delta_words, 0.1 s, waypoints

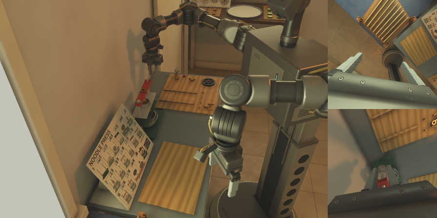R -93 914 1514, 0 100 0, 93 0 -36, 27. L 143 697 570, 0 100 0, -31 0 95, 110. Base. Camera 1168, -2 61 79, 100 4 0

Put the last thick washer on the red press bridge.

R left 30 up 22 near 52 tipaway 0 close 27 L near 1 B500500500
